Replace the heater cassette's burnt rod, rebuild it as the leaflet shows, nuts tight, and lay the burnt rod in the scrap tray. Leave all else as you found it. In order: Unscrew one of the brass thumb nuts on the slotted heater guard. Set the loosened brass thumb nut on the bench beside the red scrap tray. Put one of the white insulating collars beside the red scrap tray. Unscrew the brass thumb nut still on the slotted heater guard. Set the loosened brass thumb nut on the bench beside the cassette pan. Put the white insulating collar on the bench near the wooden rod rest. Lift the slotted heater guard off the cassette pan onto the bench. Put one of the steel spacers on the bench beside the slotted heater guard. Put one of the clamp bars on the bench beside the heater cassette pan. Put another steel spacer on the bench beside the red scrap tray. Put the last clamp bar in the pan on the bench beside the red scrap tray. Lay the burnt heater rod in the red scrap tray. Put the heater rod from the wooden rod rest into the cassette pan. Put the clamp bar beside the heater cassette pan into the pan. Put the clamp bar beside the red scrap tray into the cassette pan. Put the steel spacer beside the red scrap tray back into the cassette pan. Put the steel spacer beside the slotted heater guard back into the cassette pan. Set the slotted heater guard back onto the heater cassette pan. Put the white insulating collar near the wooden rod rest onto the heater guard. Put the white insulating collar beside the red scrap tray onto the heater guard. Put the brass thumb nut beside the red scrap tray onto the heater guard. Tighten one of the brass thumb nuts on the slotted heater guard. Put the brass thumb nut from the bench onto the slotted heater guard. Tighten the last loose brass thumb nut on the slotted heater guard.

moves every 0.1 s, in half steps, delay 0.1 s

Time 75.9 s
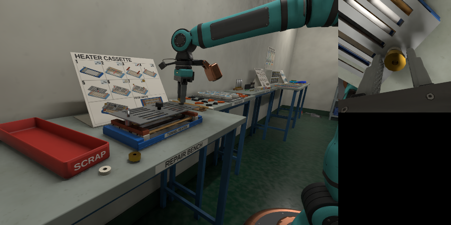C514 R513534429500600501486499599036

R502498498500510500500
R502496498500502500500
hold
hold
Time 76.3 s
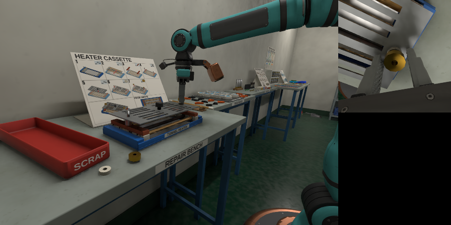C514 R513534429500600500500500600036

R502498498500478500464
R502498498500452500500
R502498498500414500500
R502498498500386500500
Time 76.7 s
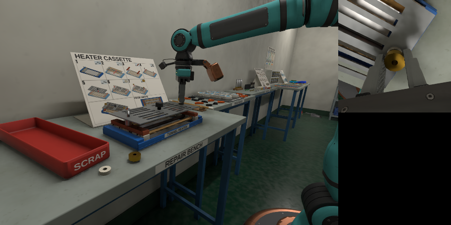C514 R513534429500600500491500600027

R502498498500368500500
R502498498500360500500
R502498498500358500500
R502498500500358500500
